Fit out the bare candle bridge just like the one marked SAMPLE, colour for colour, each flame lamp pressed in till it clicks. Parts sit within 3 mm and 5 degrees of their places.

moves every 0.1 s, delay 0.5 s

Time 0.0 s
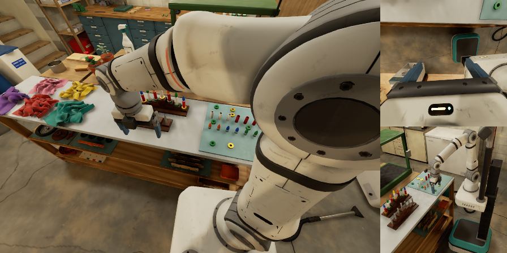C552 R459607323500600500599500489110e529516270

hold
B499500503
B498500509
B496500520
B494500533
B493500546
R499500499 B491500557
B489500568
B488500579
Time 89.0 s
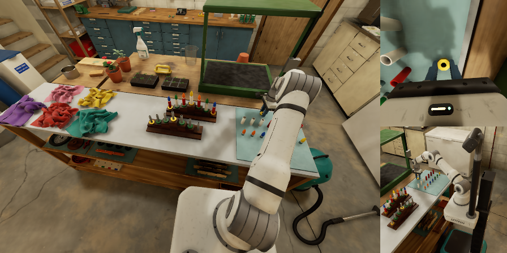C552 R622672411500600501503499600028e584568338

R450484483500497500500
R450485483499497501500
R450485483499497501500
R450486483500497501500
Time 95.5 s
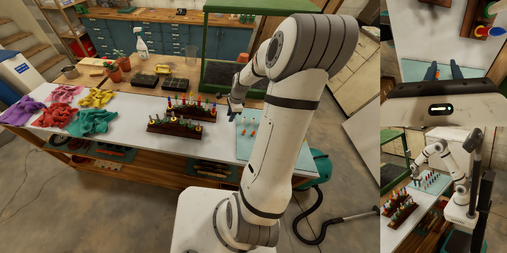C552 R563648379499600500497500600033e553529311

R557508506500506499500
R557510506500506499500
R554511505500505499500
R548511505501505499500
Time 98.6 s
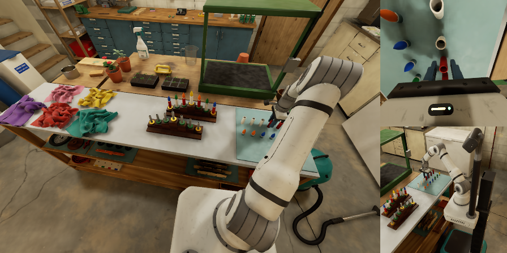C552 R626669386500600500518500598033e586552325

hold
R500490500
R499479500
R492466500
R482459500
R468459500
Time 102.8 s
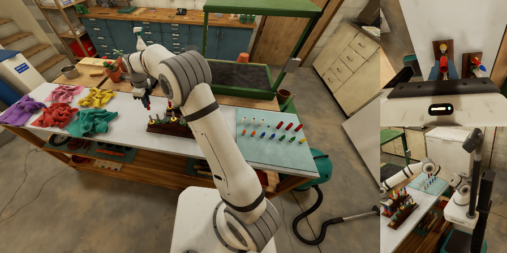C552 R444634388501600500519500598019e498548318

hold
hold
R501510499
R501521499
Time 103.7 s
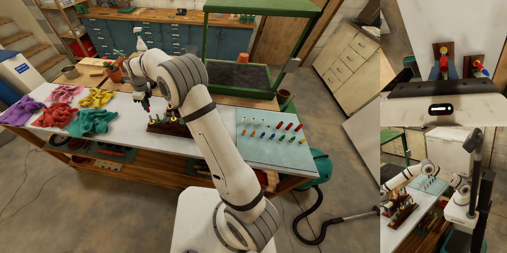C552 R444640388500600500519500598019e497549319

R501530499
R500526500
R500517500
hold
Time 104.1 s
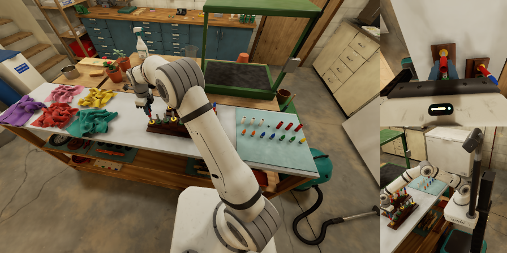C552 R444649388500600500519500598019e495552321

R500502500
R500500500
hold
R500499500500500500515
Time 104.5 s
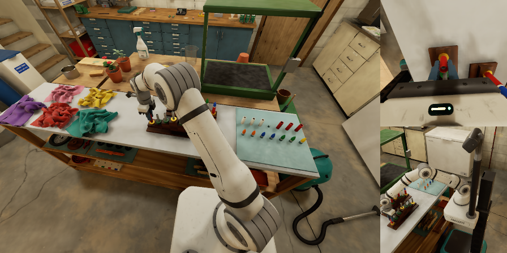C552 R444660388500600500519500598019e493556323

hold
hold
hold
hold
hold
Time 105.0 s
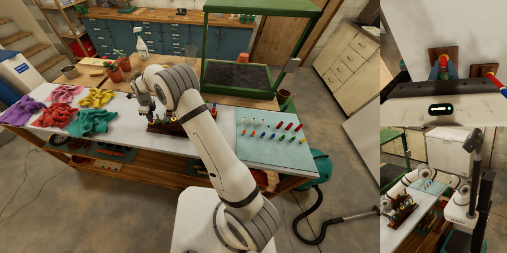C552 R444660388500600500519500598019e493556323

hold
hold
R500489500
R501477500
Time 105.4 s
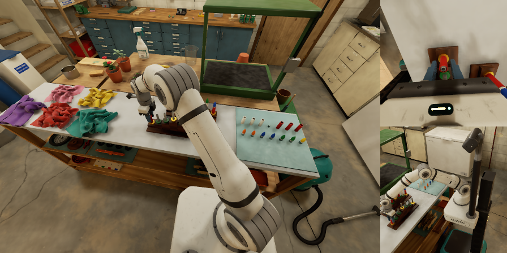C552 R444660388500600500519500598034e493556323

R505462499
R512454500
R527457501
R541467502
R550477502
R553484502
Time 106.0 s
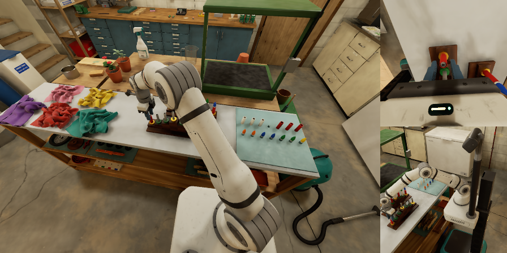C552 R444651388500600500519500598034e495552321

R555491501
R556495502
R556498502
R556500502
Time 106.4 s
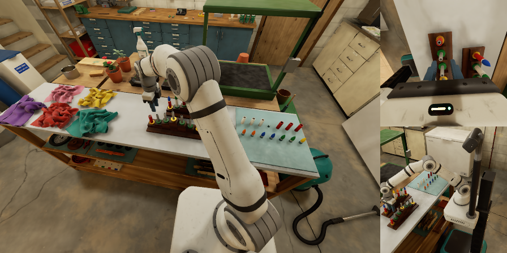C552 R460636389500600500519500598034e506541316

R556502502
R556503502
R556505502
R555506501
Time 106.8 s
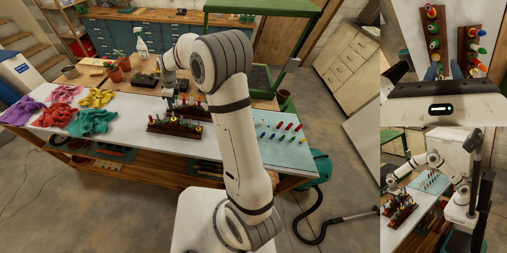C552 R484633389499600500519500598034e518534313

R555508501
R555509502
R555510502
R555511502
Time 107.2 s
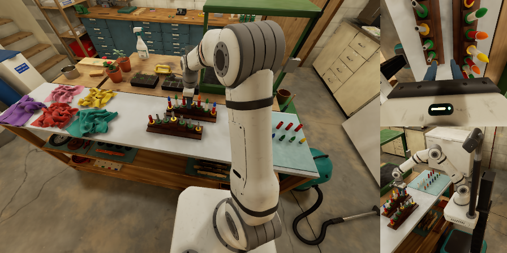C552 R508635390499600500519500598034e529531312

R555512502
R555513502
R554515502
R553516502
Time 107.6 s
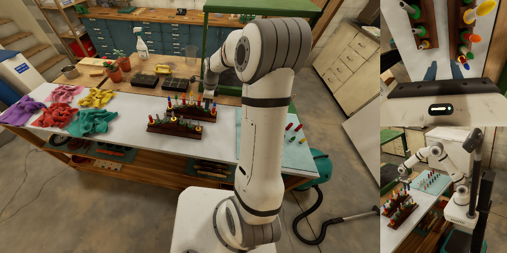C552 R531639391499600500518500598034e538530313

R553518502
R552520501
R548521501
R542520502
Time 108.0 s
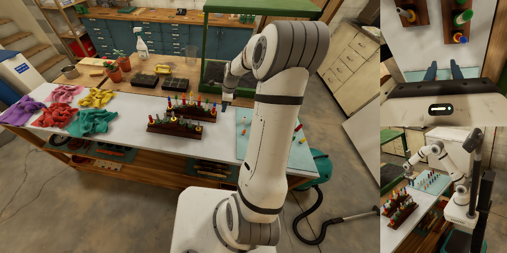C552 R555645392499600500518500598034e548532316

R529518501
R517514500
R507507500
R502502500
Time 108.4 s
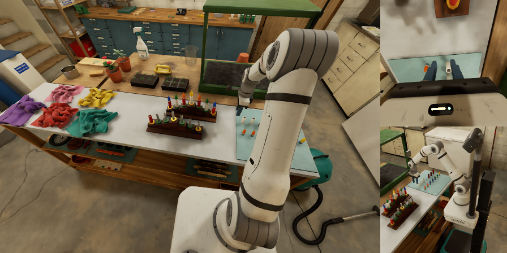C552 R577653393499600500518500598034e559538321

hold
hold
hold
hold
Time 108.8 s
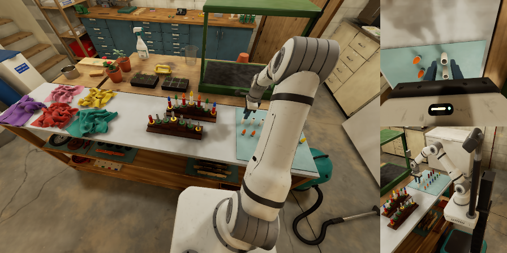C552 R586659393500600500518500598034e564541324

hold
R500505500
R500510500
R500512500
R500512500
R500512500
R500512500
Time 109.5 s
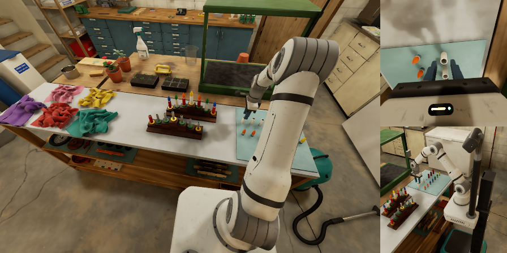C552 R586660393500600500518500598034e564542325

R500511500
R500510500
hold
R500501500
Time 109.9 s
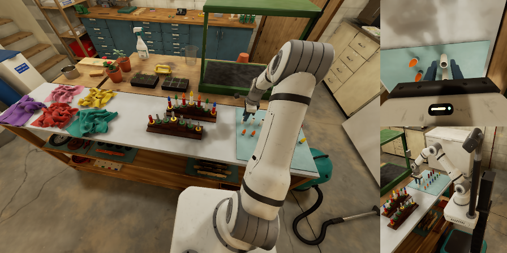C552 R586665393500600500518500598034e565544327

R500499500500500500466
hold
R500500500
hold
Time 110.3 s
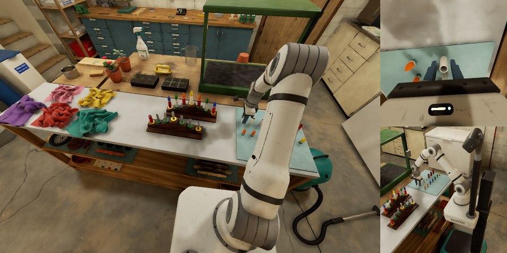C552 R586669393500600500518500598034e565546329

hold
hold
hold
hold
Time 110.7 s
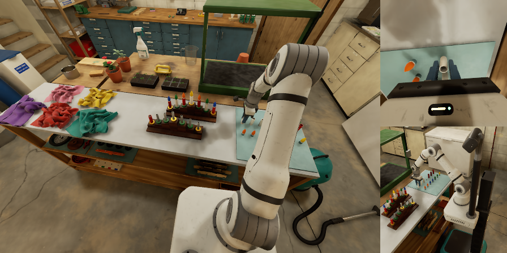C552 R586669393500600500518500598019e565546329

R500491500
R498481500
R489470499
R477466498
R464467498
R455472497
R450476497
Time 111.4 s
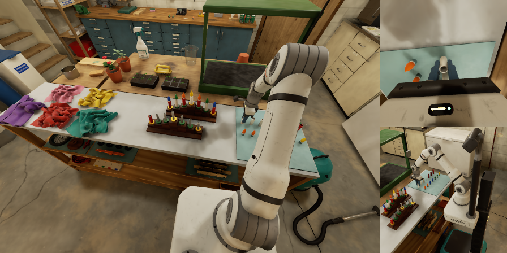C552 R586667393500600500518500598019e564544327

R449478497
R449480497
R448482497
R448483497
